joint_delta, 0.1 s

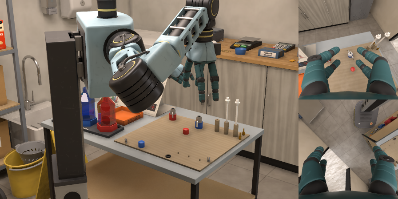R joints 108 104 -70 142 -62 115 134, 242 -340 484, 0 0 -100, 0 100 0, 112, tips 19 -66 131, 19 66 131, -19 66 131, -19 -66 131. L joints -20 38 14 123 15 -64 125, 474 440 266, 68 29 -67, 38 -93 -1, 40, tips 18 28 131, 19 -28 131, -19 -28 131, -19 28 131. Torso joints 859. Base. Camera -156 -1362 839, 23 92 -33, 97 -25 -1

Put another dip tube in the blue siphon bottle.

R500499501499501501500500i500500500m500500500r500500500 L598505400405497614456500i500499500m500500500r500500500 B500500500
